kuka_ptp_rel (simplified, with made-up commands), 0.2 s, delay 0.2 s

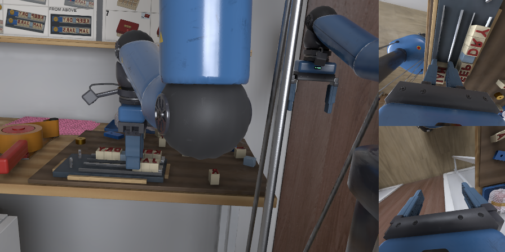R joints -14 27 85 0 -113 14, 571 -92 137, 0 0 -100, 0 100 0, 94. L joints 26 -15 121 0 -105 -112, 315 328 45, 1 0 -100, 100 6 1, 25. Torso joints 774. Base. Camera -300 190 288, 97 4 -25, 6 -100 6

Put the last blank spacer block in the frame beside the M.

L: PTP_REL {A1 -0.02, A2 0.03, A3 0.04, A4 -0.01, A5 -0.08, A6 0.02}
L: GRIP(38.0)
